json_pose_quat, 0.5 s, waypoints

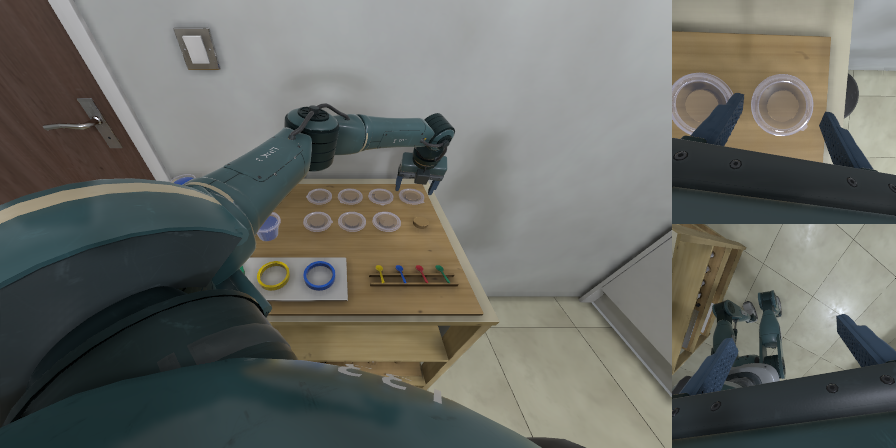R 282 -265 337, 0 0 -100, 0 -100 0, 110. L 673 314 54, 28 19 -94, 55 -84 -1, 85. Base. Head 45 43. Camera 88 59 463, 52 52 -68, 71 -71 0
{"right": {"position": [0.282, -0.265, 0.337], "rotation": [0.000, 1.000, 0.000, 0.000], "gripper": 0.110}, "left": {"position": [0.673, 0.314, 0.054], "rotation": [0.052, -0.944, -0.281, -0.162], "gripper": 0.085}, "base": [0.000, 0.000, 0.000], "head": [0.786, 0.752]}

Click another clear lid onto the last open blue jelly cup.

{"left": {"position": [0.674, 0.316, 0.029]}}
